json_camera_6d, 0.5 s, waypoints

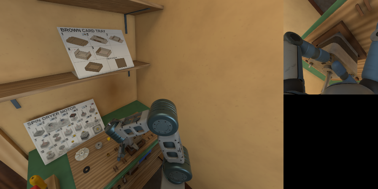R -66 332 685, 28 64 71, -73 -34 59, 12, tips 0 -15 127, 120 0 141, 0 16 127, -116 0 144. Base. Camera 728, 0 -87 -50
{"arm": {"position": [-0.066, 0.332, 0.685], "rotation": [-0.622, 0.687, -0.376, -0.732, -0.339, 0.591], "gripper": 0.012, "thumb": [0.000, -0.015, 0.127], "index": [0.120, 0.000, 0.141], "middle": [0.000, 0.016, 0.127], "ring": [-0.116, 0.000, 0.144]}, "base": [0.000, 0.000, 0.000]}

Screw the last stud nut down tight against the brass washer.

{"arm": {"position": [-0.069, 0.332, 0.685], "rotation": [-0.338, 0.775, -0.533, -0.929, -0.186, 0.320], "gripper": 0.012, "thumb": [0.000, -0.015, 0.128], "index": [0.123, 0.000, 0.139], "middle": [0.000, 0.016, 0.128], "ring": [-0.124, 0.000, 0.138]}, "base": [0.000, 0.000, 0.001]}
